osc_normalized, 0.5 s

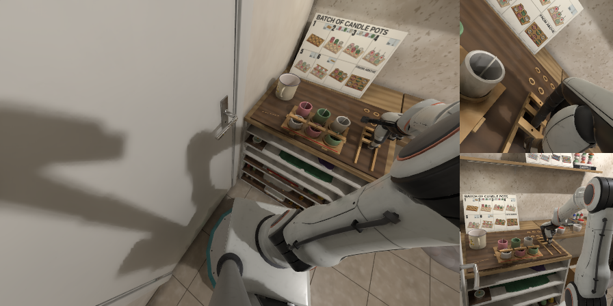R 508 -354 36, -3 -21 -98, 93 -37 6, 8, tips 22 45 176, 22 88 178, 9 61 105, -14 57 94, -30 55 84. Camera 7 170 578, 50 11 -86, 21 -98 0

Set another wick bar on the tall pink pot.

[0.000, 0.000, 0.000, 0.000, 0.000, 0.000, 1.00, 0.000, 0.015, 0.001, 0.001, -0.027, 0.001, 0.000, 0.000, 0.000, 0.000, 0.000, 0.000, 0.000, 0.000, 0.000]
